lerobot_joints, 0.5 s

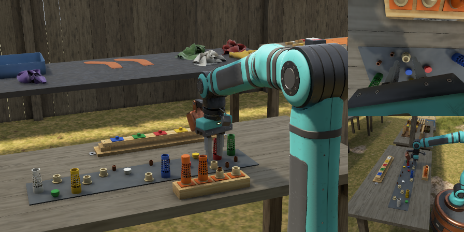R joints -4 -3 112 0 71 -16, 606 36 55, 0 0 -100, -34 94 0, 34. Camera -786 497 634, 93 -22 -30, -24 -97 -3
{"j1.pos": -3.8, "j2.pos": -3.5, "j3.pos": 112.5, "j4.pos": -0.1, "j5.pos": 70.6, "j6.pos": -16.1, "grip.pos": 30}

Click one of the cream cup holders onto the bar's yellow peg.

{"j1.pos": -3.7, "j2.pos": -2.1, "j3.pos": 114.5, "j4.pos": 0.1, "j5.pos": 67.7, "j6.pos": -16.2, "grip.pos": 30}
